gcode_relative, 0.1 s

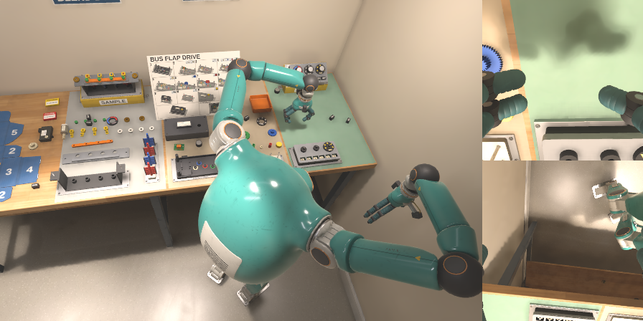R 294 -305 243, -1 0 -100, -93 36 1, 126, tips 0 -75 146, 12 74 147, -12 74 147. L 491 238 85, -1 1 -100, 79 -61 -2, 58, tips 0 38 136, 12 -37 137, -12 -37 137. Base. Camera -447 -240 1217, 43 35 -83, 72 -68 8

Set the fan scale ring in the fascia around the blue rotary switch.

T2 G91 G1 X0.0 Y0.0 Z0.0 A0.0 B0.0 C0.0 S57.5
M100 (base) -11.6 9.1 2.6
